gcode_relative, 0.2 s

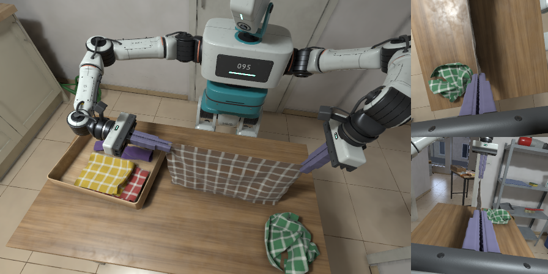R 493 -208 270, 4 98 -17, 100 -4 0, 2. L 504 201 283, -1 -17 -99, -100 4 0, 2. Base. Camera 829 -77 800, -59 -3 -80, -14 99 6

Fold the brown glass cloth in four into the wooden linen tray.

T1 G91 G1 X-15.8 Y0.3 Z-6.4 A-0.1 B0.6 C0.2 S0.0
T2 G91 G1 X-15.0 Y0.8 Z-6.3 A-0.1 B0.5 C0.0 S0.0
